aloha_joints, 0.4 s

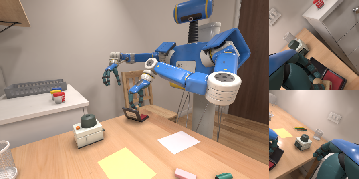R joints 61 76 -54 112 -90 41 -153, 573 -140 919, -2 38 -93, 87 45 17, 84, tips 15 -3 125, 21 96 125, 4 96 125. L joints 56 38 -54 119 34 -100 78, 526 41 818, 0 0 -100, -100 -6 0, 15, tips 16 -30 124, 21 -58 125, 4 -60 126. Torso joints 472. Camera 845 603 1052, -47 -85 -22, -87 49 -5
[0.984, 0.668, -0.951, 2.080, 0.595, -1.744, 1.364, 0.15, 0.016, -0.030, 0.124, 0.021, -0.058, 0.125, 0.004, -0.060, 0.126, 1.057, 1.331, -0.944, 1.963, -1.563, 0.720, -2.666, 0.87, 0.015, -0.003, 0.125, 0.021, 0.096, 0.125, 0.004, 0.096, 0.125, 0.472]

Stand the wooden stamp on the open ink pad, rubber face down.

[0.981, 0.669, -0.952, 2.081, 0.596, -1.743, 1.364, 0.39, 0.015, -0.020, 0.124, 0.021, -0.072, 0.125, 0.004, -0.073, 0.125, 1.057, 1.331, -0.943, 1.963, -1.563, 0.720, -2.666, 0.87, 0.015, -0.002, 0.125, 0.021, 0.097, 0.125, 0.004, 0.097, 0.125, 0.472]
